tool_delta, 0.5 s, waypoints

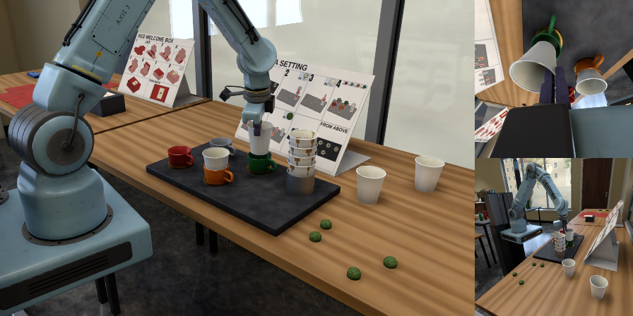R 51 375 1013, 4 99 12, -26 13 -96, 3. Base. Camera 505, 0 41 91, 100 1 0

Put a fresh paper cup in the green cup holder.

R501503523500500500497 B500500500
